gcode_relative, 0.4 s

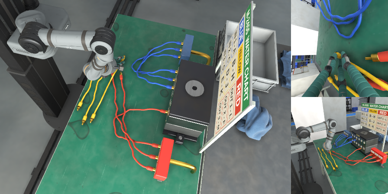R 439 138 24, 25 78 -57, 73 -54 -42, 17. Base. Camera 717 -647 1081, -6 48 -88, 97 23 6

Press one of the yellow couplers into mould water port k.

G91 G1 X-0.1 Y0.0 Z-3.0 A-0.3 B0.2 C0.1 S34.4
